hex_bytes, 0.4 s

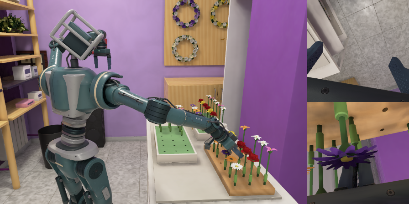R 402 519 955, 70 71 2, -3 1 100, 5. L -339 174 1526, 0 100 0, -83 0 56, 110. Base. Camera 639, 0 26 96, 100 0 0

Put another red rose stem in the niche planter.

7997FF790800800800FFF800800800800800800000800800800
